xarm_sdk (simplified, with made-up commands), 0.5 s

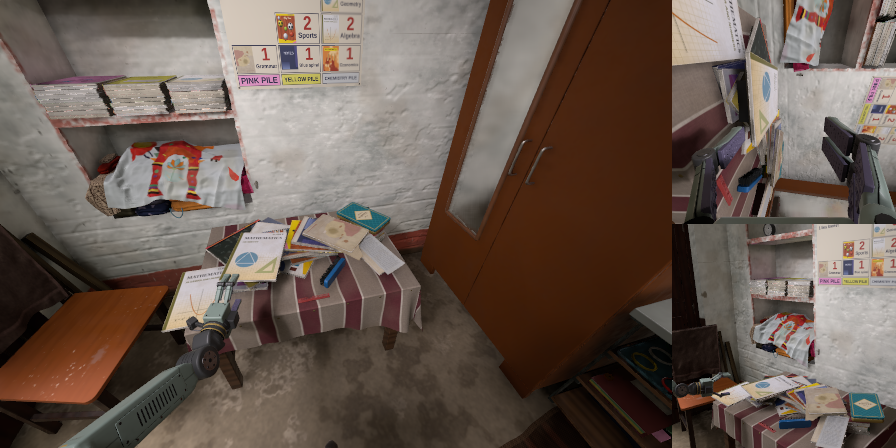R 766 322 179, 99 1 -13, 13 1 99, 94. Base. Head 0 36. Camera 244 0 816, 81 0 -59, 0 -100 0
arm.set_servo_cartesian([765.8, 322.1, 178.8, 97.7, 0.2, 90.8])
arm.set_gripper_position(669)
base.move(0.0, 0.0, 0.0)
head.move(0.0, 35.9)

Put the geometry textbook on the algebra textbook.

arm.set_servo_cartesian([807.9, 327.3, 118.2, 92.7, -0.1, 90.5])
arm.set_gripper_position(223)
